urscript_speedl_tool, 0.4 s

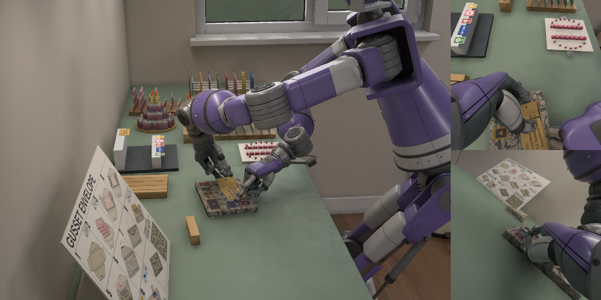R 70 732 1431, -33 92 -22, -79 -40 -47, 0, tips 33 78 94, 29 110 121, 5 40 64, -10 38 59. L -4 676 1490, 57 77 -27, 34 -52 -78, 39, tips 15 -20 124, 23 -73 125, 6 -73 125, -10 -40 66. Base. Camera 730, 0 37 93, 100 1 0

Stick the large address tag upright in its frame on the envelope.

speedl(in_tool([0.000, 0.000, 0.000, 0.00, 0.00, 0.00]), a=5) # right
rq_move(255) # right
set_thumb([0.000, 0.000, 0.000]) # right
set_index([0.000, 0.000, 0.000]) # right
set_middle([0.000, 0.000, 0.000]) # right
set_ring([0.000, 0.000, 0.000]) # right
speedl(in_tool([0.013, -0.004, 0.004, -0.02, -0.45, -0.42]), a=5) # left
rq_move(151) # left
set_thumb([0.000, 0.000, 0.000]) # left
set_index([0.003, 0.001, 0.000]) # left
set_middle([0.003, -0.001, 0.003]) # left
set_ring([0.000, 0.000, 0.000]) # left
set_base([0.000, 0.000, 0.000])
